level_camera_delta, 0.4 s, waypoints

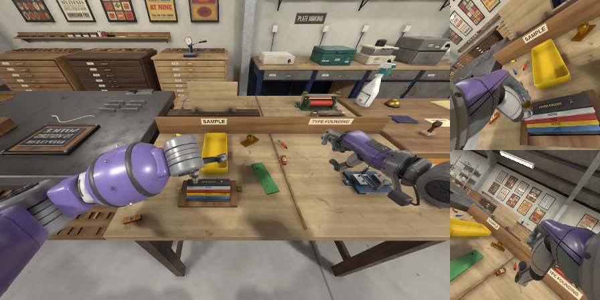R 306 311 335, -26 79 56, -33 -61 72, 28, tips 16 17 107, 16 76 108, 6 43 74, -10 40 66. L -104 404 318, 0 100 0, 34 0 -94, 15, tips 14 -29 124, 23 -59 125, 6 -60 125, -10 -43 56. Base. Head 0 42. Camera 1364, 0 67 74, 100 0 0

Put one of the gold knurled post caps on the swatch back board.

R500500500500500500501t500500500i500500500m500500500r500500499 L501503502500500500485t501485496i499507498m500506498r500501501 B500500500
